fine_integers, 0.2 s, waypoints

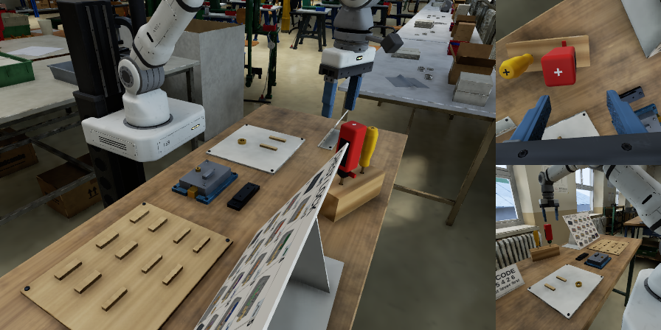R 709 -76 252, -1 0 -100, -39 -92 1, 66. Base. Camera 843 -729 490, -40 75 -52, 87 48 2
70893,-7618,25206,30722,-6288,-64,6590,0,0,0

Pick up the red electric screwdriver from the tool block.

74288,-6788,25167,30749,-6349,15,6590,1,0,0
